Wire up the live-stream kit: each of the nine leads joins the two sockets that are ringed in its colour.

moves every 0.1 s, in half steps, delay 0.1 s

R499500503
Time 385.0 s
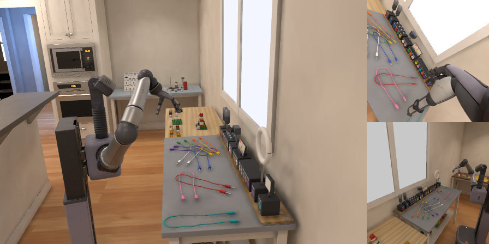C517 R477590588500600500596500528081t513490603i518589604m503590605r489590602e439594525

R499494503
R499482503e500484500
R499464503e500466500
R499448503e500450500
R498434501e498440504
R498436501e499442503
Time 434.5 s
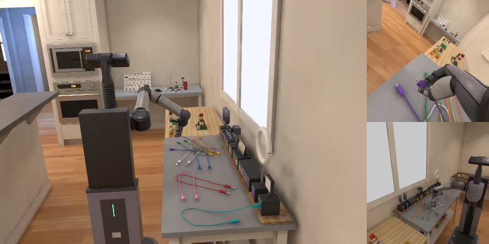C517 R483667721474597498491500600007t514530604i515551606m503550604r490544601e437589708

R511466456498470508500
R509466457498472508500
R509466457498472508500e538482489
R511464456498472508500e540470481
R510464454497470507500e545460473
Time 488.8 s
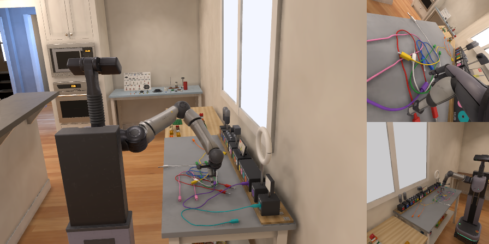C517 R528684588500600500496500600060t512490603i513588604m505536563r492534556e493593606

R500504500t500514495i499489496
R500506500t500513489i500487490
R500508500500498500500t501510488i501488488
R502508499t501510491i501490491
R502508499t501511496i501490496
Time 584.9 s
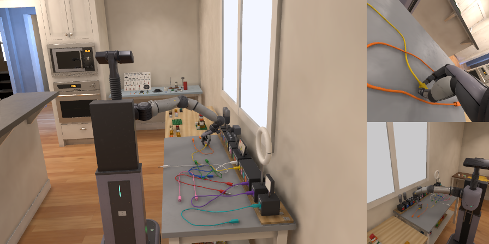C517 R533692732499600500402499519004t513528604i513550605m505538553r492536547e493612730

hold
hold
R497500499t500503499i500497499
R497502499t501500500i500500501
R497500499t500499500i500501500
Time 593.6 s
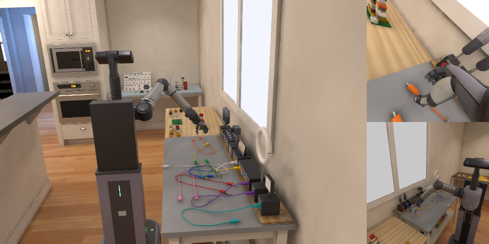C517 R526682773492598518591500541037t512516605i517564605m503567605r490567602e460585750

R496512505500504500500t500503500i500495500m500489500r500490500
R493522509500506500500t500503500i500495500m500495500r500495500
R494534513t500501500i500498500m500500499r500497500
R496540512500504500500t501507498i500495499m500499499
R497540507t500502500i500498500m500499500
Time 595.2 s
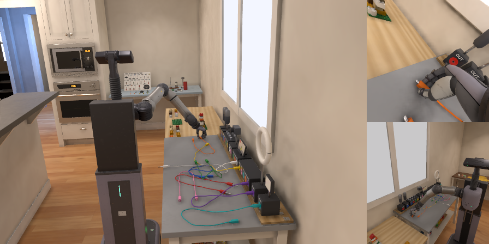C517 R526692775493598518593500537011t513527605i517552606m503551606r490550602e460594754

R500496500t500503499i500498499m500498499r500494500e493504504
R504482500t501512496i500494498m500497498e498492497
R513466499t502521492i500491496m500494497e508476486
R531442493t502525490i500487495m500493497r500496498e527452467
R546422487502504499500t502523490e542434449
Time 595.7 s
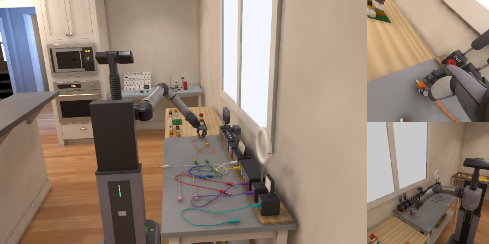C517 R528688775493598518593500537009t513529605i518551605m503550605r490545602e460591752

R545396478502516499500t502523490
R534374468502534499500i498486495m501493497
R513358460504552500500
R494350455504564500500
R479348457507570500500
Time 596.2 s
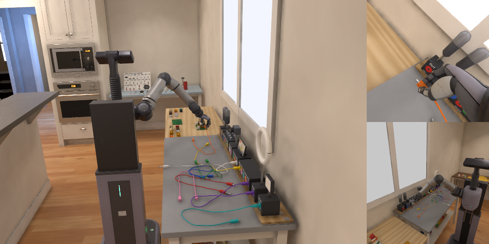C517 R534663769498598521599499513008t514530604i517551606m504550605r489544602e464568734

R466350460505572501500
R455352464504572500500
R446352469504570500500e403446458
R436354475503568498500e378464492
R429356479503568498500e363482517
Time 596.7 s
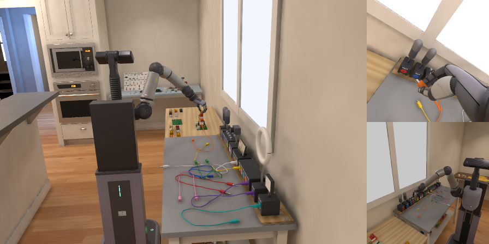C517 R528635762509597524594499467008t514530604i517551606m504550605r489544602e454554719

R422360486504566500500e371496522
R420362492506564499500e390502515
R416366499505560497500e413508510
R414370512506554494500e429510510
R410390545510540489500e439516518
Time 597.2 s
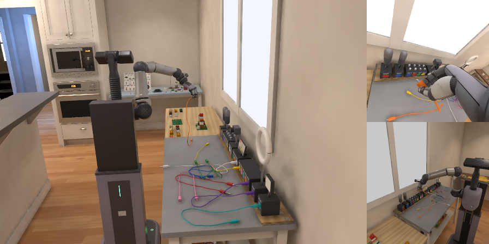C517 R512603759523595520567499425008t514530604i517551606m504550605r489544602e426552721

R408412581512524486500e451518523
R408428607514510480500e457524530
R409438613515506479500
R408458604514506480500
R413484580512508486500e471526529
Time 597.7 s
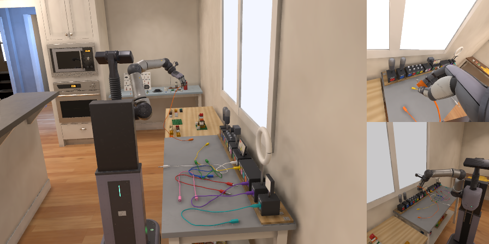C517 R494587778538589525557499418008t514530604i517551606m504550605r489544602e417557727

R432536531504510495500e485506502
R456582482497512507500e494490478
R473616444492514514500e502480468
R478628429491514517500e501484474
R481634425491516517500e498492485
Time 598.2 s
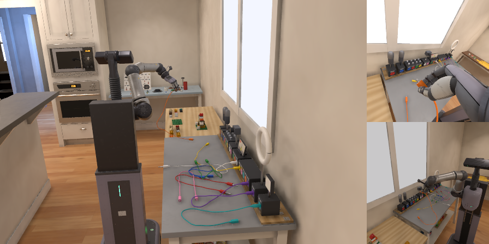C517 R484603776537590521549500413008t514530604i517551606m504550605r489544602e415556725

R482634424491520517500e497502499
R486632422491524517500e500506512
R489630420493528516500e508510521
R496628416494532513500e519512531
R500628414496538512500
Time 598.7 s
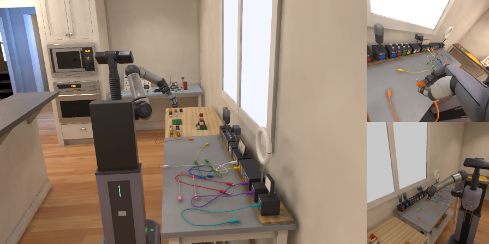C517 R482629762530595511536500407008t514530604i517551606m504550605r489544602e415557726

R505626411497542511500
R508624409497546511500
R513622406499550510500
R517620404500554507500
R518618403500556507500e574558570
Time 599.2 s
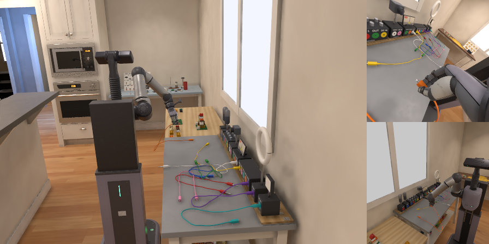C517 R484658741524597500501500400008t514530604i517551606m504550605r489544602e426564739

R518618403501556506500e585568568
R519618404501556506500e602572558
R519616407500554504500e619574543
R515602428500542504500e601574533
R509586453501526502500e567574530
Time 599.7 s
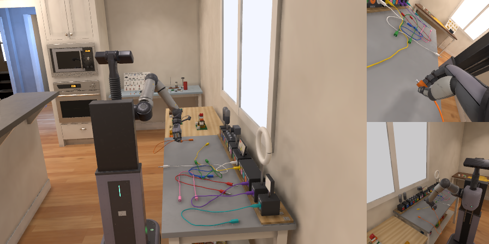C517 R488683721518598492463499407008t514530604i517551606m504550605r489544602e447578750

R503562477e533558524
R498544492502504499500
R496524498
hold
R499502498500500500500
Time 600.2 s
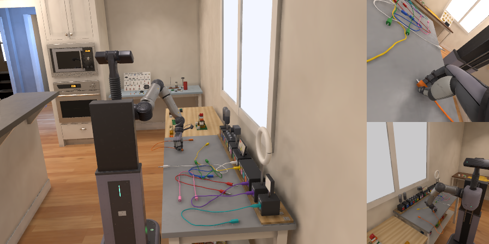C517 R489692719517598491458499409008t514530604i517551606m504550605r489544601e452586754

hold
hold
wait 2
Rt500512496i500492498m500496499r500499500
R498502501t499500500i500499500m500499500r500499500
R498500501t500498500i500501500m500501500r500502500
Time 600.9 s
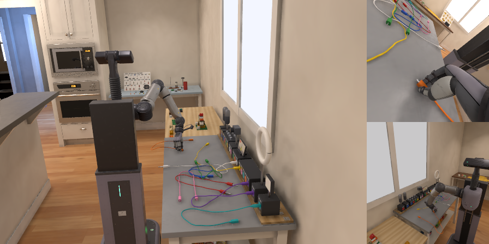C517 R489692719517598491458499409009t514530604i517552606m504550606r489544602e452587754

Rt500498500i500503500m500503500r500503500
R500498500t500497500i500504500m500505500r500505500
R499492498t499493500i500507500m500509500r500512500
R499472498t499487499i500511499m500516499r500516500
R500448500500498500500t499489500i501508499m500511500
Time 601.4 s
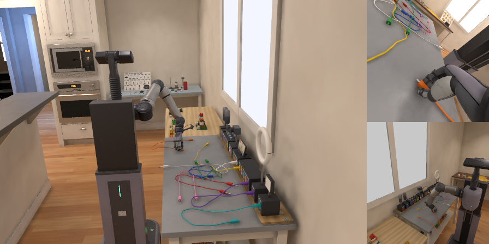C517 R489692719517598491458499409022t514523605i517558606m504557605r489553602e451586753

R519436508500482500500m500505500r500509500
R540438516500464500500
R564456525500444500500m500499500
R579476530500432500500
R588490534500424500500
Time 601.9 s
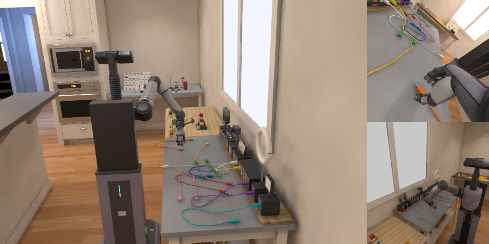C517 R494682721518598494473499404039t513514605i517564605m503565605r489565602e446580751

R590496533500422500500
R590496533502420499500
R590496533501420497500e523504496
R588496534501422497500e531504493
R588498534502424499500e537504492
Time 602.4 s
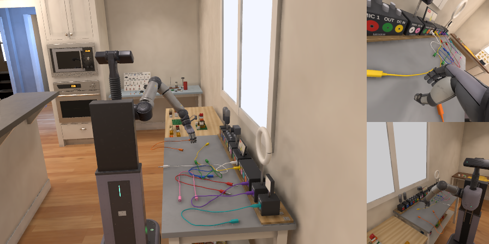C517 R515680729517598506534500406039t513513605i518565605m503565605r489565602e450581751

R579498530502430499500e539506491
R568498524500440500500
R551496518500454500500
R536496513502466499500
R522498510502478499500
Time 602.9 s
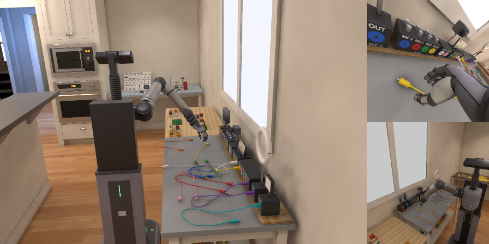C517 R529680735513598513570500428039t513513605i518565605m503565605r489565602e456582749

R512498504
R507498503499494498500
hold
hold
R500498500
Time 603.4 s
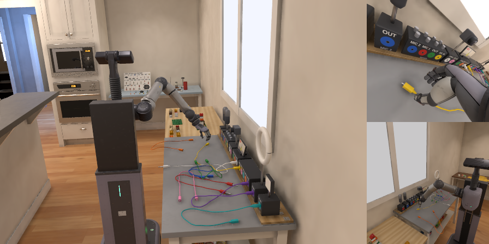C517 R533680736512598514577500436039t513513605i518565605m503565605r489565602e458582749

hold
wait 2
R507520512503494501500t500505500i500496500m500496500r500496500
R514542524503490501500t500506500i500495500m500495500r500495500
R517556525502488499500t500506500i500495500m500495500
R514556520500492500500t500505500i500495500m500495500r500495500
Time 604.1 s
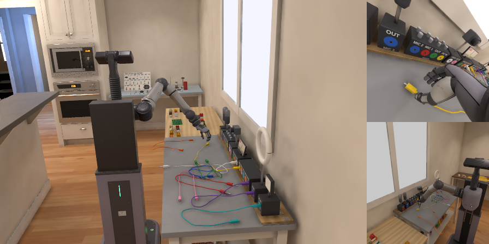C517 R534684738511598515579500439030t513518605i517561605m504561605r489561602e461587750

R505546509t500503499i500499500m500499500
R499532503t500510497i500495499m500497499
R497518499t500504499i500498500m500499500
Rt500510498i500494499m500497499
Rt499496502i500501501m500499501
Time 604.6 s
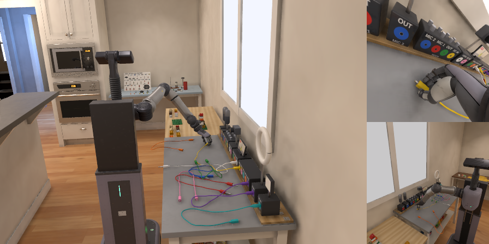C517 R536692740511598515581500441017t513526603i517555605m504557605r489557602e462593752

Rt500503500i500498500m500498500
Rt500494501i500502500m500500501
Rm500501500
Rt500502500i500496500m500496500r500496500
R500500500t500504500i500497500
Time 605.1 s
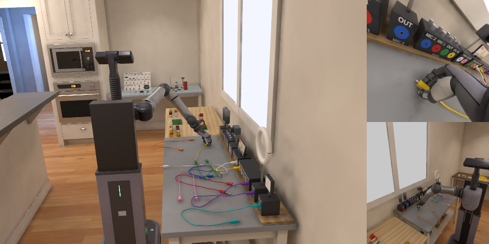C517 R536693740511598515581500441019t513524604i517555605m504555605r489557602e462594752

Ri500496500m500496500r500496500
Rt500503500i500496500m500496500r500496500
R497498499t500498500m500501500r500496500
Rt500504499i500498500m500499500r500495500
R497488499t501515495i500494497m500497498
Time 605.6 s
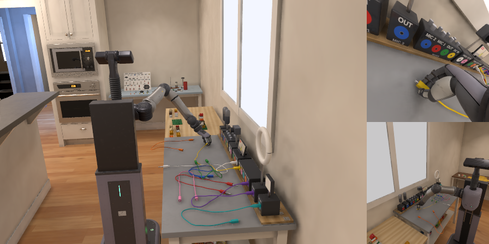C517 R536692740511598515581500441013t513526604i518550606m504552605r489550602e462593752

R498474501t503525490i499489495m500493497
R500452496500502500500t503525489i499486494m500492497
R501432490502506499500i499484494m500492497r500498500
R504432472500520500500
R509450445500542500500m501491496
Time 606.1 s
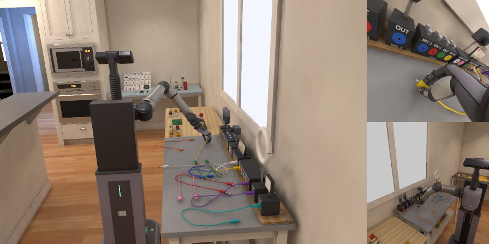C517 R536685740511598516579500439008t514530603i517551605m503551605r489547602e461585749

R514472422500560500500i500483493r501495498
R518484410500568500500e538496477
R519488407500572500500e544502476
R518490405499572498500t500523489m500493497r500499500e549506473
R516492411499568498500e547510474
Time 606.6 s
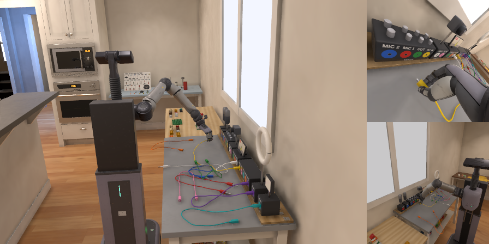C517 R540679723517598510546501411008t515530604i515551605m504550605r490544601e468583744

R514492422498560501500
R511492437498548501500
R507494454500536500500t499523490r500501500
R504496467499524498500
R502496480500516500500
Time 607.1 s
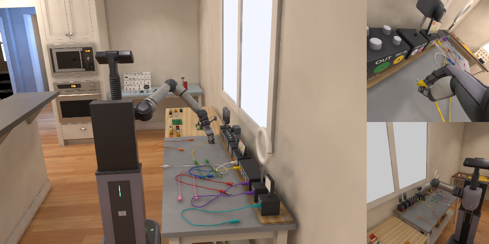C517 R543678709519598502510500401008t514530604i515551605m503550605r489545602e475585740

Rt499522490r501497499
R501496495500504500500
hold
R499498498t502525488m501492497
hold
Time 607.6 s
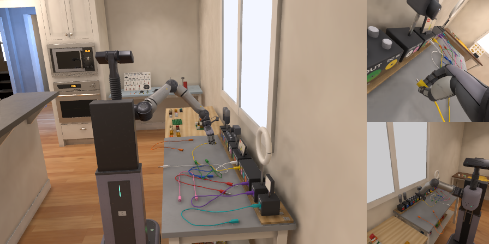C517 R543678707519598501505500400008t514530604i515551605m503550605r490544601e476585739

hold
hold
R516506500499494498500
R535512500500486496500
R557520501501476495500
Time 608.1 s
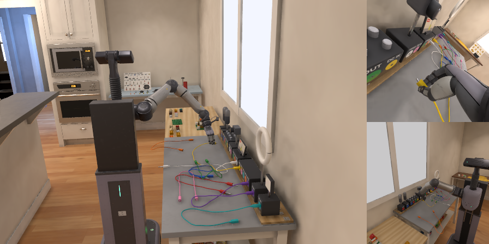C517 R545678707520598501506500400007t515531604i515551605m504549605r490543601e478587739

R567522502501472495500
R562518502500476496500
R552510501500484496500
R536504502
R523500500
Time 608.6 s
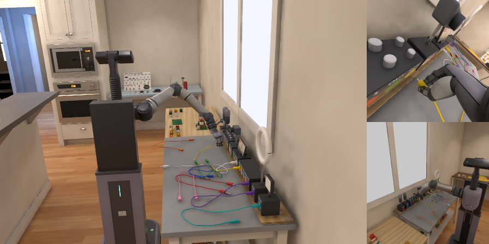C517 R557682707522597504522499402007t515531604i515551605m504549605r490543601e483593736

R512498500
hold
hold
hold
R499498498
R501498497500494500500
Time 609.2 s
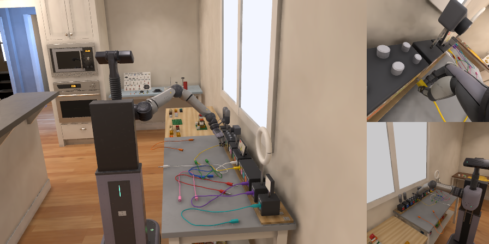C517 R560682707523597505522499403007t515531604i515551605m504549605r490543601e484593736

R502498499501490502500
R504498500501490502500
R508498502
R513498502
R514498503
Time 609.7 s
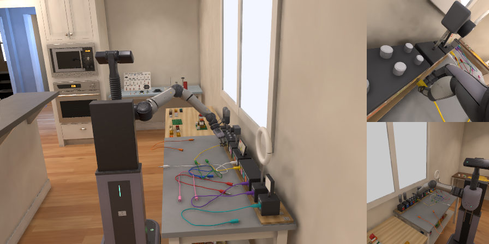C517 R561682707521598506527500404007t515531604i515551605m504549605r490543601e485593734

R515498505
R516498507
R519498508
R521498508
R521498508
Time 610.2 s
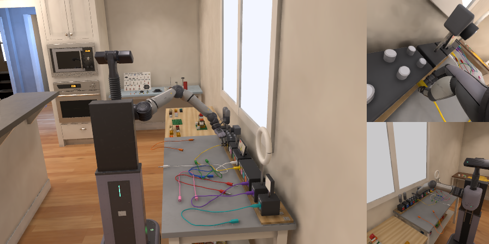C517 R563682708521598506527500404007t514531604i515551605m504549605r490543601e487595733

R522498510
R526498512
R529498513
R533498515
R535498516
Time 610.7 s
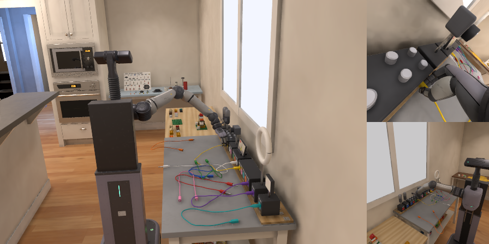C517 R564682708520598505526500403008t511530604i514552605m504550605r490544602e488596732

R503504501500500500500
hold
hold
R504504502
hold
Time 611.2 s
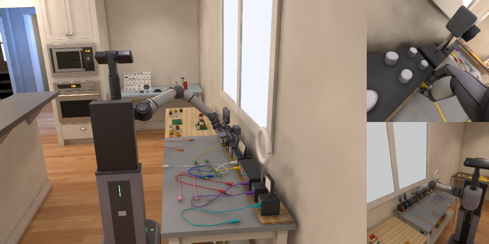C517 R564682708520598505526500403008t512530604i515551605m504550605r490544602e488596733

hold
R497504499
R491504496
R488504496
R491502496
Rt502526488
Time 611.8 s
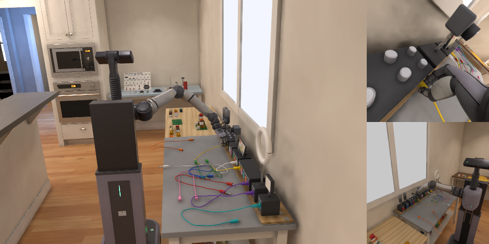C517 R563682707520598505526500404008t514530604i515551605m504550605r490543601e487595733

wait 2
R495502496t500514495i501491497m500496498r500499500
R495504496t500499500i500499500m500499500r500499500
Rt500499500i500501500m500502500r500502500
R495502499t500498500i499503500m500503500r500504500
Rt499498500i499504500m500504500r500505500
R493494500t499496500i500505500m500505500r500510500
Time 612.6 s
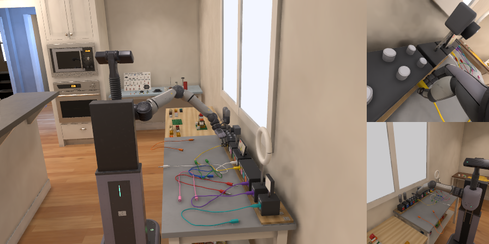C517 R562683707520598505526500403014t514527604i515554605m504552605r490546601e487595733

R480478498t499495500i501502500r500509501
R462462495500496500500t499497500
R443454478500480500500i502499500r499503501
R430456458500460500500
R432472438498442501500
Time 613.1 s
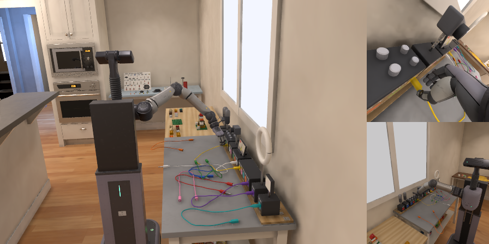C517 R556678705520598506532500405021t513522604i517556605m504556605r490556602e481586735

R442490427498432501500r500501500
R452504424498426501500
R456510426501424502500
R456510426501424502500e535486437
R454510427500424500500e540500439
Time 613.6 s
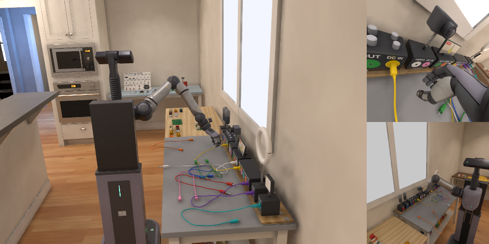C517 R545676691513598514573500432021t513522604i517556605m504556605r489557602e482577725

R454510427500424500500e544514441
R455510429500424500500
R457510428500424500500
R456510431500426500500
R460510438500432500500
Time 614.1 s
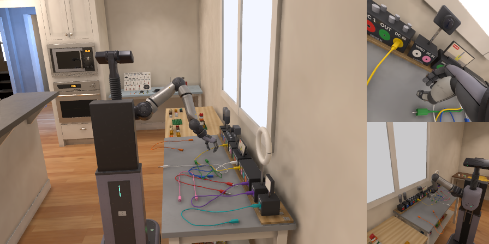C517 R536679675504598518598500481021t513522604i517556605m504556605r489557602e492582713

R465508446500442500500
R474504460500456500500
R480502470500468500500
R487500482500480500500
R491500489500488500500
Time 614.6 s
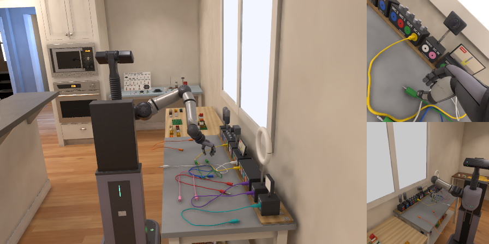C517 R530680665497598518599500517021t513522604i517556605m504556605r489557602e498592706

hold
hold
R497498499500498500500
hold
hold
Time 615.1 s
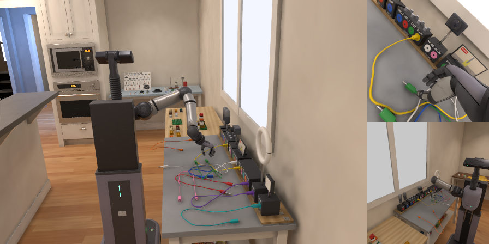C517 R529680664496598518598500521021t513522604i517556605m504556605r489557602e499593706

hold
hold
hold
R498500504
hold
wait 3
